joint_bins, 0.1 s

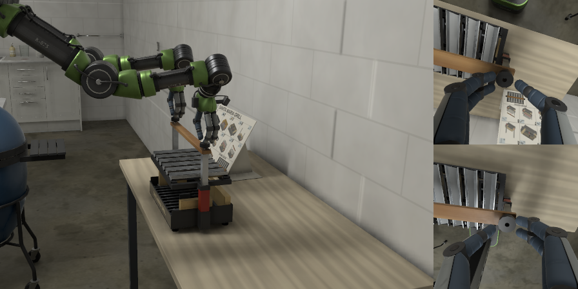R joints 10 47 54 40 -113 79, 703 -267 330, 0 1 -100, 23 -97 -1, 33, tips 0 -25 144, 12 25 146, -12 24 146. L joints -15 49 51 -40 -113 -77, 702 126 330, -1 0 -100, -18 98 0, 31, tips 0 24 144, 12 -25 146, -12 -25 146. Torso joints 830. Base. Camera 249 -1731 728, 31 91 -26, 95 -31 2

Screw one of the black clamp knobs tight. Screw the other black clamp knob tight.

128 128 126 128 130 127 74 128 128 128 128 128 128 128 128 128 128 127 127 128 129 129 72 128 128 128 128 129 128 128 129 128 128 128 128 128
